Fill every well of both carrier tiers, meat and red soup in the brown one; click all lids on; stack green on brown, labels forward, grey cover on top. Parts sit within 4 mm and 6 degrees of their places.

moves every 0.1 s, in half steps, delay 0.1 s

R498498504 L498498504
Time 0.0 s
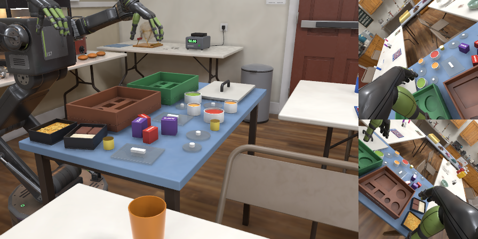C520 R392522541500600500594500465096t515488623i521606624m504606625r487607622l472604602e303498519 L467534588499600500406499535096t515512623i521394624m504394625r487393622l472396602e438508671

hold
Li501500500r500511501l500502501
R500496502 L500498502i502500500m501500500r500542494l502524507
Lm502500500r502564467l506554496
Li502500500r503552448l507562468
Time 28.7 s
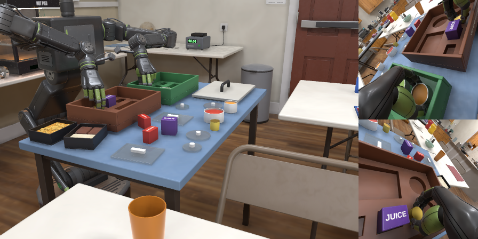C520 R425591550502600499543498410024t515527625i524566625m506567625r490543556l478542551e353512536 L461592609499600500456499590044t516485625i524425626m506426625r490457556l478458550e486545700

Rt501515496i499493498m500491496 Lt501484497i499509498m500508498
R498498500t500505499i499498499m500497499 L498496500t500494500i500503500m500503500
R498496500t500499500i500501500m500501500 Lt500501500i500499500m500499500
Rt500497500i500503500m500503500 L500494500t500503500i500496500m500497500
R500492502t500496500i500505500m500505500 L500492502t500504500i500495500m500495500
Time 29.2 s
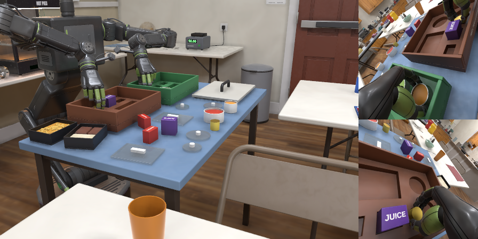C520 R424591550502600499543498410027t515525625i524567625m506568625r490543556l478542551e353512536 L461592609499600500456499590048t516487625i524424626m506425626r490457556l478458550e486545699

R500486502t500493500i500507500m500507500r500498504l501498502 L500488502t500511499i500487499m500485499r500502504l500502504
R500468502t500495500i500505500m500504500r500499504l501497503 L502472502t500508500i500490500m500488500l500501503
R500450502t500498500i500502500r500498507l500499504 L510454503500496500500t500504500m500493500r500502507l501502506
R514444503500496498500l500499503 L542446504500490500500m500499500r500500504l501501503
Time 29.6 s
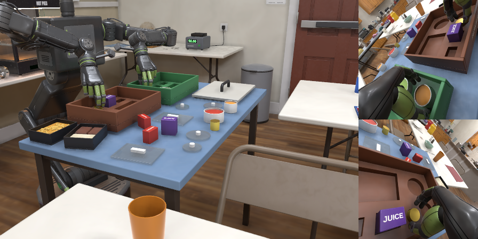C520 R425586550502600498543498410039t515519625i524574625m506574625r490541559l479539553e352511537 L462588609499600500456499590069t516496624i524412625m506412626r490459559l478460554e487544700

R532448505500490500500r500500504e507470511 L578448506500484500500r500500502l500500502
R567456509500480502500r500500502l500500502e535474516 L606458507498478500500r500500502l500500502
R601466512500470502500r500500502l501500502e558484518 L620470508498474500500
R619476516502464500500r500500502e572496522 L626480509500474500500r500500502
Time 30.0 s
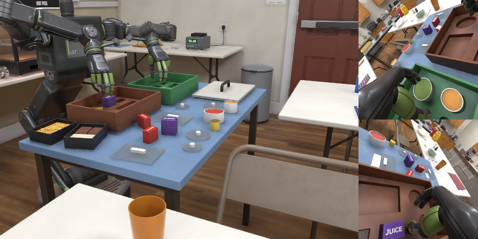C520 R435576551501600499553498415039t515520625i524573625m506574625r490541564l478539556e354505539 L480578610499600500444500583068t515495625i524411626m506412625r490459563l478460557e487538704

R625482515500462500500r500500502l501500502e576504524 L626486509500474500500r500500502l500500502
R625488515500460500500l500500502e580514526 L624492509500472500500
R627494517500460498500e583522531 L624496509498472498500l501500501
R627498515500460498500 L624502509498472498500r500501501
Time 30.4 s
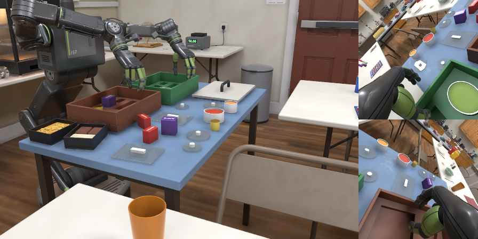C520 R463573554500600500575500434039t515520625i524573625m506574625r490541566l479539559e371505544 L508576611498600500428499570068t515495625i524411626m506412625r490459565l478461559e487537705

R625502515500462498500 L624510509500474498500
R621508515498464498500 L616518506500476498500
R609514513498466498500 L602526504500476496500
R579518510498474498500 L572532503500482496500
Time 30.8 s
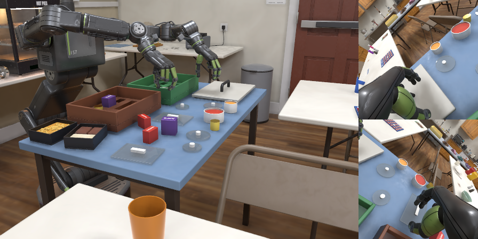C520 R490575558500600501591501458039t515520625i524573625m506574625r490541566l478539559e390514554 L535579613498600500416499554068t515495625i524411626m506412625r490460566l479461559e487537700

R546520507500484498500 L538530502
R518512502500492498500 L512518499500496498500
R502504500
hold
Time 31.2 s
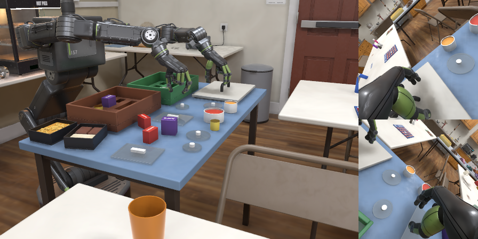C520 R500578559500600501595500468039t515520625i524573625m506574625r490541566l478539559e400522561 L543585613499600500413499549068t515495625i524411626m506412625r490460566l479461559e487539695

hold
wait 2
R496498498
L496496498
hold
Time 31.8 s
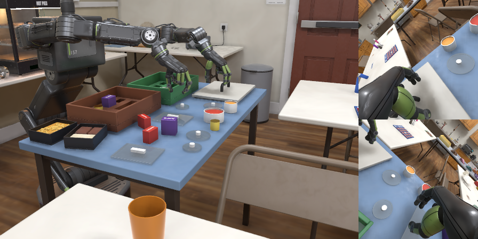C520 R500579559500600501595500468039t515520625i524573625m506574625r490541566l478539559e400522561 L543585613499600500413499549068t515495625i524411626m506412625r490460566l479461559e487539694

R496498500
L496498500
hold
B503498498
B510490490
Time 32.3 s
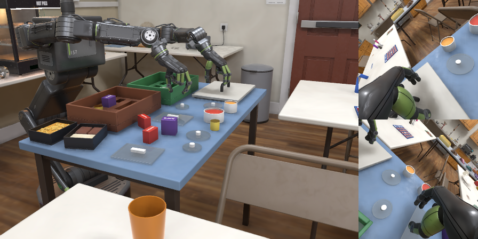C520 R500579558500600501595500468039t515520625i524573625m506574625r490541566l478539559e400522561 L543585613499600500413499549068t515495625i524411626m506412625r490460566l479461559e487539694

B521480480
B531470471
B538463465
B541460461
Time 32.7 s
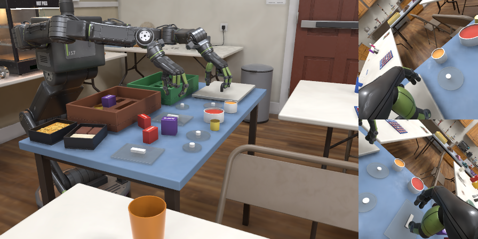C520 R495578541500600500593500462039t515520625i524573625m506574625r490541566l478539559e396523548 L541585593499600499415500553068t515495625i524411626m506412625r490460566l479461559e490539676

B540460461
B536464465
B530470471
B521479479
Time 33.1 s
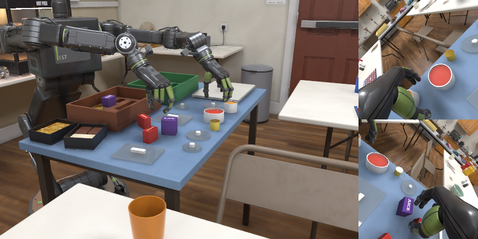C520 R483579501500600501588500452039t515520625i524573625m506574625r490541566l478539559e385522521 L535586548499600500422499563068t515495625i524411626m506412625r490460566l479461559e494539638

B511490490
hold
R501494510
hold
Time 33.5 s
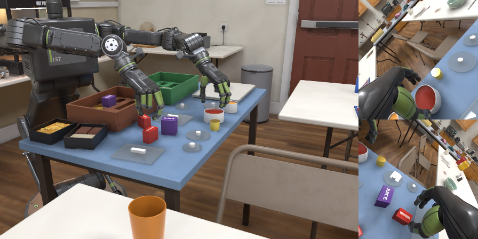C520 R477579489501600501586500449039t515520625i524573625m506574625r490541566l478539559e380522512 L531585533500600501424499566068t515495625i524411626m506412625r490460566l479461559e494539626

hold
hold
hold
L498496502
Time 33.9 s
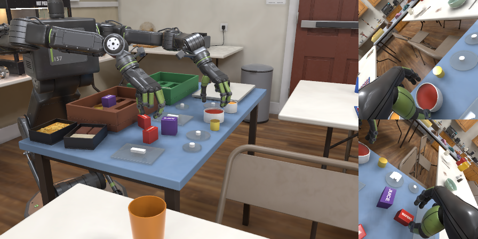C520 R478579490500600501586500449039t515520625i524573625m506574625r490541566l478539559e381522513 L532585534499600500425499566068t515495625i524411626m506412625r490460566l479461559e494539625

hold
hold
R497514506 L500510500t500503500i500497500m500497500
R499534508 L500524500500502498500t500508500i500492500m500492500
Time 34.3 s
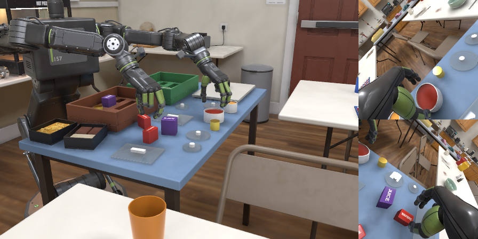C520 R478579490500600501586500449039t515520625i524573625m506574625r490541566l478539559e381522513 L532585534499600500424499566068t515495625i524411626m506412625r490460566l479461559e494539625

R499546506 L500532500m500492500
R498546504498500500500 L500532500
R496542502 L498530500
R496532502 L496522502
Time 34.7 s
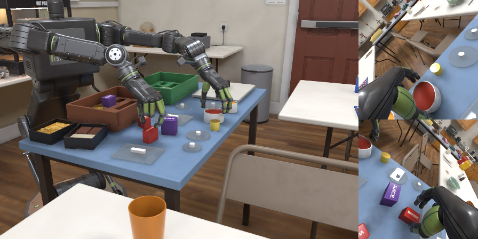C520 R478588491500600500586500449039t515520625i524573625m506574625r490541566l478539559e382526513 L532592534500600500425500566084t515503625i524404626m506404626r490460566l479461559e493542625

R496516500 L496512502
hold
hold
hold
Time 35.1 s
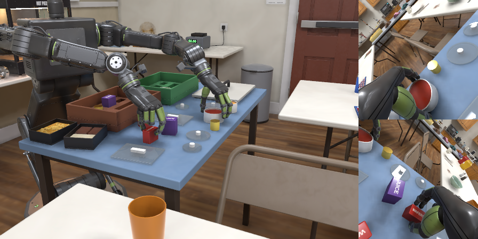C520 R478592491500600500586500449039t515520625i524573625m506574625r490541566l478539559e382529513 L532595534500600500425500566085t515503625i524404626m506403625r490460566l479461559e493544625

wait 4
Rt500506500i500496500m500495500 Lt500495500i500504500m500505500
hold
Rt500506500i500496500m500495500 Li500504500m500505500
Rt500505500i500496500m500495500 Lt499496500i500504500m500505500
Rt499505500i500496500m500495500 Lt499496500i500504500m500505500
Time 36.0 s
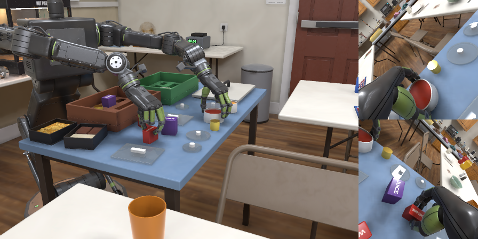C520 R478592491500600500586500449029t516526625i524570625m506569625r490541566l478539559e382529513 L532595534500600500425500566076t516498625i524408626m506408625r490460566l479461559e493544625

Rt499505500i500496500m500495500 Lt500496500i500504500m500505500
Rt500502499i499500500m500499499 Lt500501500i500504500m500500499
Rt501511497i499496499m500495498r500500498l500500499 Li499500500m500499500
Rt502521493i499492498m500491496r500500497l501500497 Lt500490500i499503500m500504499r500500499l500500499
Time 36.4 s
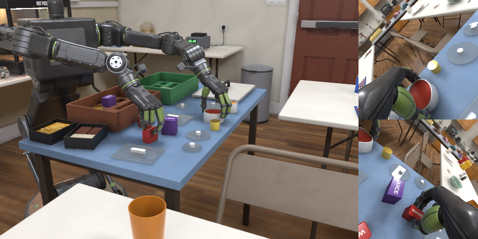C520 R478592491500600500586500449024t515527625i524567625m506566626r490541566l478539559e382529513 L532595534500600500425500566070t515497624i524411626m506411625r490460566l479461559e493544625

Rt503526490i499488496m500488495 Lt501479499i499508500m500510499r500500497l500500497
Rm500487495r500500497l501501497 Lt501472498i499513500m500514499
Rt502524491i498487496r500500497l501501498 Li499513500m500514499r500500497
R496488502m499486495l501500498 L496484502t501473497i499515499m500515498r500500497l501499498
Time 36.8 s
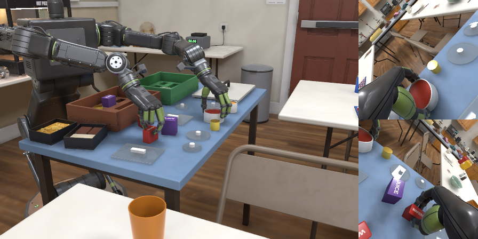C520 R478592491500600500586500449021t516531624i524567625m506566625r490541563l479539556e382529513 L532595534500600500425500566067t515494624i524412625m506412625r490460564l479461557e493544625

R494474501r500500497l500500498 L492464501l501499498
R490456503 L474444499500506500500r500500497l500499498
R479444504r500501497l500500498 L444430496500514500500r500500497l500500498
R463434508 L416430495500520500500
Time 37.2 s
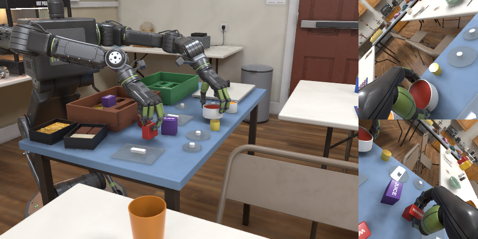C520 R478588491500600500586500449021t516530624i523567625m506566625r490540560l479540554e381526512 L530589534500600500426500567067t515495624i524413625m506413625r490460561l479460555e494541626

R442434512502498500500m500487495r500501498l500501498 L398442494500524500500r500499497l500499498
R430440517 L386454492500528500500
R422450518r500501498 L382464492500528500500
R416460519502498502500 L382472494502528500500r499499499l500499499
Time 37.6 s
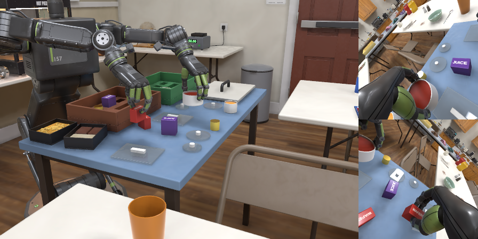C520 R467574494501600500586499450021t516530624i523566625m507566625r490541557l478541552e369515506 L510577533501600500439501579067t515495624i524413625m506413625r490459557l479459552e495537630

R411468521 L380478494502530502500
R411474521502498500500 L380482492500530502500
R409478521e419478488 L380486492500528500500r500498499l500500499
R407482521502496502500 L378488491500530500500
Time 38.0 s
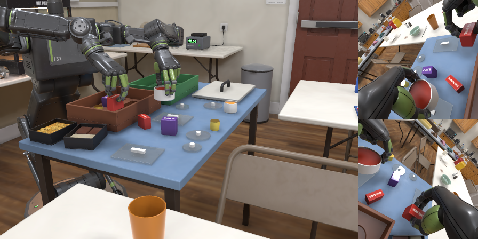C520 R449567498501600500587499451021t516530624i523566625m507566625r490542556l478541551e351509501 L484572532500600500458500591067t515495624i524413625m506413625r490459557l478458551e494535627

R407486523 L380490494502530500500
R409490523 L382494494502528500500
R409494523502498502500 L384500494500528502500
R407498523 L398504496500526502500
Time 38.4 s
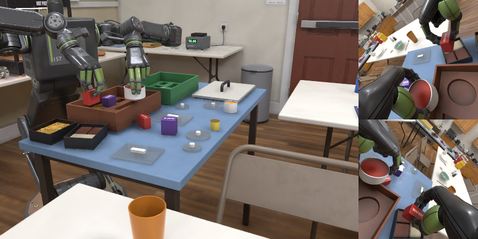C520 R429564503501600500588499452021t516530624i523566625m507566625r490542556l478541551e332506500 L458570530501600500479500598067t515495624i524413625m506413625r490457556l478458551e492534619

R409500523502496502500 L420508496500520500500
R415506521e419518510 L448524497500512500500
R427510521e428516513 L478548500
R446514517500498500500e447520511 L496558504500502502500
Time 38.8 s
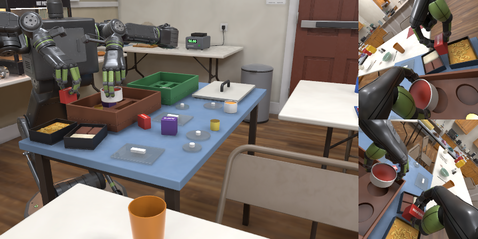C520 R410564507500600500589500454021t516530624i523566625m507566625r490542556l478541551e313509501 L440574529501600500494500600067t515495624i524413625m506413625r490457556l478458551e489536611

R467514511e465516506 L504550504
R483512508 L504532502
L502514502
hold
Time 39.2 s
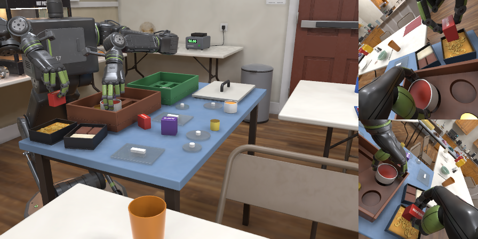C520 R401567509500600500589500455021t516530624i523566625m507566625r490542556l478541551e305513503 L440584529500600500494500600067t515495624i524413625m506413625r490457556l478458551e489542612

L500496502
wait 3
R502498502 L502496504
hold
R502498504
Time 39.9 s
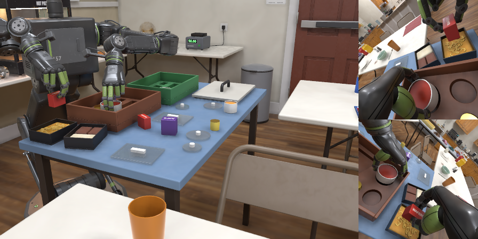C520 R401568509500600500589500455021t516530624i523566625m507566625r490542556l478541551e305513503 L440585529500600500494500600067t515495624i524413625m506413625r490457556l478458551e489542612

hold
hold
L502500500500500498500
L502506500
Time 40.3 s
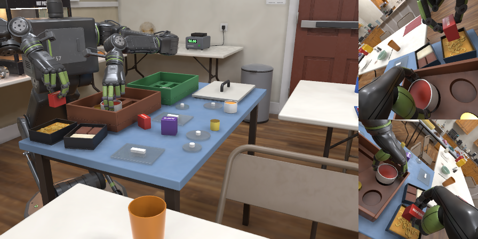C520 R401568509500600500589500455021t516530624i523566625m507566625r490542556l478541551e305513503 L440585529500600500494500600067t515495624i524413625m506413625r490457556l478458551e489542612

R500498502 L500512500
L500518502
Rt502523492i499488497m499486494r499501499l500501500 L500524502
L500528502
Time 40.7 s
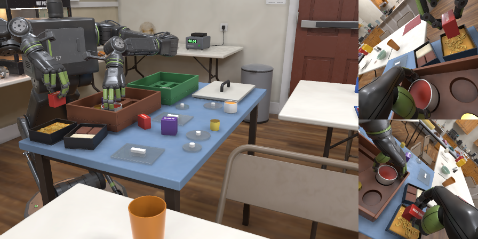C520 R401568509500600500589500455021t516530624i523566625m507566625r490542556l478541551e305513503 L440588528501600500494500600067t515495624i524413625m506413625r490457556l478458551e489543612

L500518502
hold
hold
hold
hold
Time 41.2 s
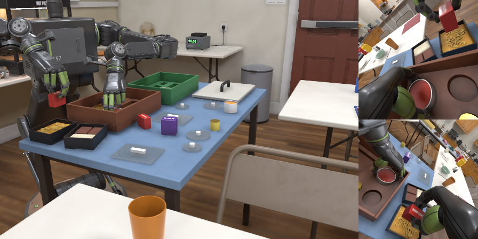C520 R401568509500600500589500455021t516530624i524566625m506566625r490543556l478542551e305513503 L440592528501600500494500600067t515495624i524413625m506413625r490457556l478458551e488546612

L500500504
hold
L500500504500500498500
hold
L500500502500500500500
hold
Lt501486500i499507500m500507499
Lt500499500i500499500m500500501
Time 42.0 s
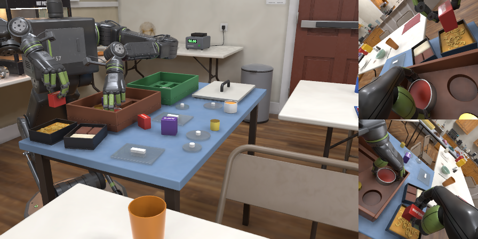C520 R401568509500600500589500455021t516530624i524566625m506566625r490543556l478542551e305513503 L440592528501600500494500600067t515495624i524413625m506413625r490457556l478458551e488546612

L500498504t500502500i500498500m500498500
L500496504t500504500i500496500m500496500
L500494502t500506500i500493500m500494499r500501502l500501501
L500492502m500494500r500503504l501503503
L500478502t500502500i500497500m500497500r500501505l500501504
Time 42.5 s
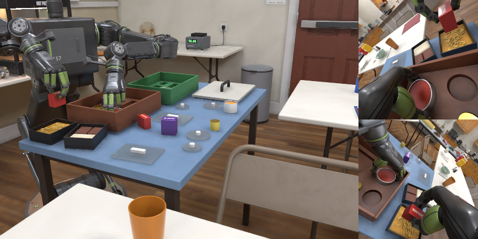C520 R401568509500600500589500455021t516530624i524566625m506566625r490543556l478542551e305513503 L440592529501600500494500600079t515501624i524407625m506407625r490458557l478458551e488546612

L500460502r500501503l501502504
L502446502r500499504l501501506
L506440505500498500500
L527442511500492500500r500499503
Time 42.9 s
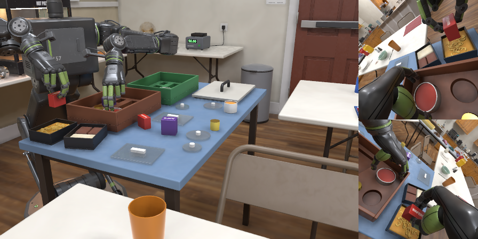C520 R401568509500600500589500455021t516530624i524566625m506566625r490543556l478542551e305513503 L440585529501600500494500600081t515502624i524405625m506405625r490459561l479461556e489542612

L558454520500484500500r500500502
R505492513 L586466527500478502500
R515480530 L605474533500472502500r500501501
R530476555 L615482536500468500500r500501501
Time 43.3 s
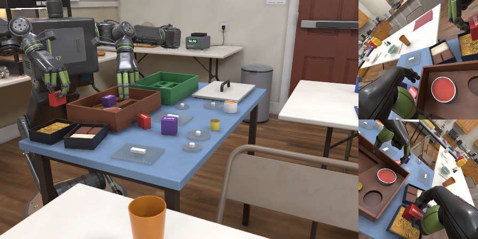C520 R402567511500600500589500455021t516530624i524566625m506566625r490543556l478542551e305512503 L454574533501600500481500598081t515502624i524405625m506405625r490458565l479461559e492536619

R544478583 L617488538500468500500
R554486602e603446499 L617490538500468500500r500501501
R559492611e622442509 L619492536500468500500
R561496613e633448520 L619496536498468500500
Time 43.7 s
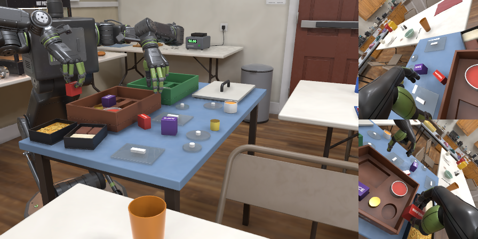C520 R412563529500600500589500455021t516530624i524566625m506566625r490543556l478542551e321503502 L480572540500600501458500591081t515502624i524405625m506405625r490460566l479461559e495535633

R559502613e636458530 L617500536498468498500
R557508610500500500500e638466544 L615502536500468498500
R557512610 L613504534500468500500
R557520610 L613508534500468500500
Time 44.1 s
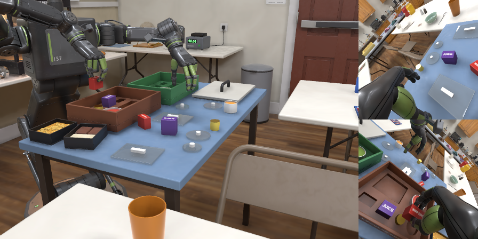C520 R425564553499600500589501455021t516530624i524566625m506566625r490543556l478542551e350493508 L507572548500600500437500578081t515502624i524405625m506405625r490460566l479461559e496535642

R555528608 L613512536500468498500
R548540597 L613516536500468498500
R538554580e599540558 L611520534498470500500
R525560553498500498500e576566528 L606528529498472498500
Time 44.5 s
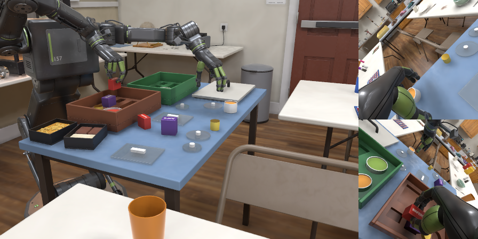C520 R436571574499600500589501455021t516530624i524566625m506566625r490543556l478542551e378494523 L529576555500600500422500563081t515502624i524405625m506405625r490460566l479461559e496536645

R510554523e546574501 L594538526500474498500
R498536504500498498500e521554492 L570544519500480498500
R494514499e507524493 L539540510500488498500
L514528505500494498500
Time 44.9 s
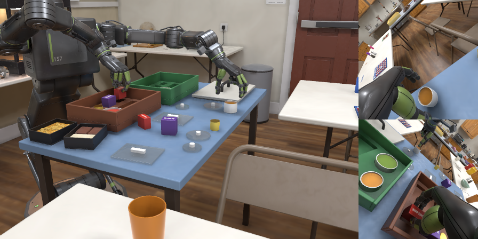C520 R440582580500600500589500455021t516530624i524566625m506566625r490543556l478542551e389507526 L551585561499600500411499546081t515502624i524405625m506405625r490460566l479461559e496539642

L502510502
hold
R498498500
hold
hold
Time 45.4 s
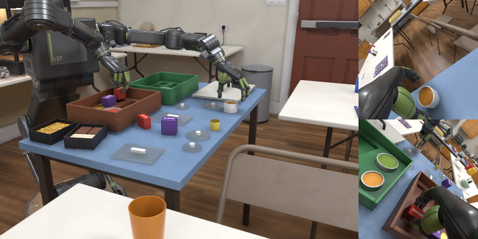C520 R440582581500600500590500455021t516530624i524566625m506566625r490543556l478542551e389507525 L552588561500600500410500544081t515502624i524405625m506405625r490460566l479461559e496540641

hold
R496498498 L494496497
hold
hold
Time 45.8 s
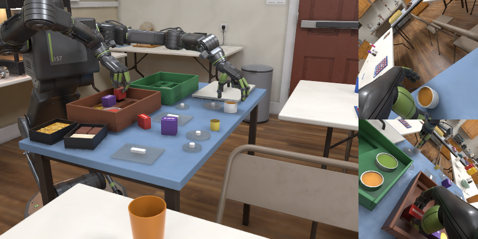C520 R440582580500600500589500455021t516530624i524566625m506566625r490543556l478542551e389507525 L552588561500600500410500545081t515502624i524405625m506405625r490460566l479461559e496540641

L496496500
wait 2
R496498500e500508496 L498512502t500495500i500505500m500505500
R494498499500498500500e501518494 L498526502
R494500501e501522490 L498532502t500495500i500505500m500505500
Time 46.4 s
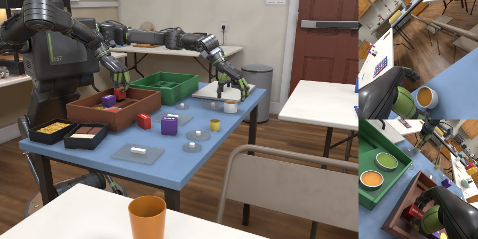C520 R440582580500600500589500455021t516530624i524566625m506566625r490543556l478542551e389508525 L552588561500600500410500545081t515501624i524405625m506405625r490460566l479461559e496541641

R496502500500498500500e503522494 L496526500t500495500i500505500m500505500
R496510500e503526492 L496514500t500495500
R496516500e505534492 Lt500494500
R496526502e509546493 Lt500498500
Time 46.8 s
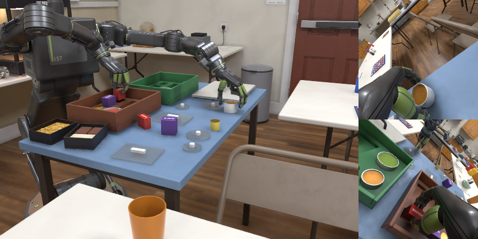C520 R439584580500600500590500457021t516530624i524566625m506566625r490543556l478542551e389513523 L552595561500600500410500544066t515494624i524413625m506413625r490460566l479461559e496543641

R498528502e509554493 Lt501492500i500505500m500505500r500500499l500500499
R498520502 Lt500501500i500501500m500501500r499500500l500500501
Lr500500501
L498496502i500498500r500500501l500500501
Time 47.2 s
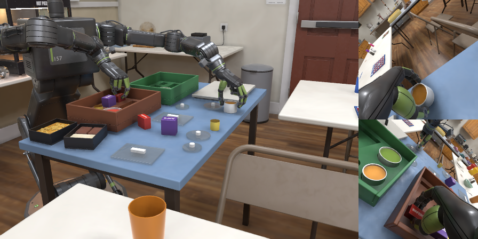C520 R439589580500600500590500456021t516530624i524566625m506566625r490543556l478542551e390522521 L552595561500600500410500544058t515489624i524416625m506416625r490460566l479461559e496543641

hold
hold
hold
Rt501512497i499494499m499493498 Lt500495500i500505500m500505500
Rt499500500i500499500m500499500
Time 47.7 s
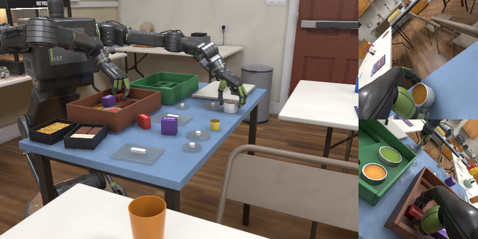C520 R439589580500600500590500456021t516530624i524566625m506566625r490543556l478542551e391522521 L552595561500600500410500544062t515492624i524415625m506415625r490460567l479461560e496543641

Rt500498500i500502500m500502500 Lt500495500i500505500m500505500
Rt500497500i500504500m500504500 Lt500496500i500505500m500505500
Rt500497500i500505500m500505500 Lt500496500i500505500m500505500
Lt500496500i500505500m500505500
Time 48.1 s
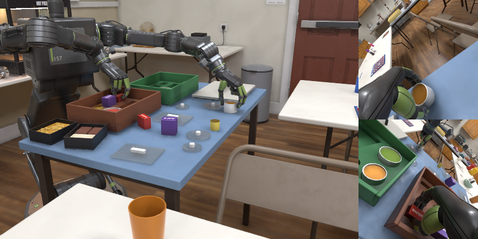C520 R439589580500600500590500456026t515527625i524568625m506568625r490543556l478542551e391522521 L552595561500600500410500544051t515487624i524421625m506421625r490460567l479461560e496543641

Ri500501500m500501500 Lt500501500i500501500m500501500
Rt500498500i500499500 Lt500492499i500503499m500503499r500500499l500500499
Rt500497500 Lt501484498i499506499m500506498r500500497l501500497
Lt501478496i499509498m500509497
R496496500 L494484499i499509499r500500497l501499497
